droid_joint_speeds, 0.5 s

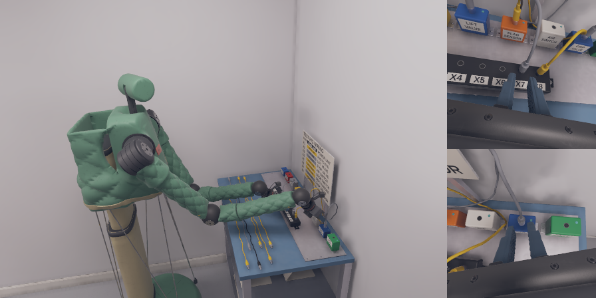R joints 32 -10 21 86 -3 -80 -38, 964 -309 127, 59 8 -80, 27 -96 10, 20. L joints 21 -5 -34 92 -13 -69 32, 836 -131 88, 72 -12 -68, -11 -99 6, 21. Torso joints 906. Base. Camera 362 -1459 1135, 9 90 -42, 99 -13 -7

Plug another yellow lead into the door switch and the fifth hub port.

[-0.20, 0.13, -0.25, 0.34, 0.09, 0.04, -0.53, 0.81, -0.25, 0.12, -0.14, 0.19, -1.03, 0.36, 0.26, 0.81, -0.001, 0.000, 0.000, 0.000]
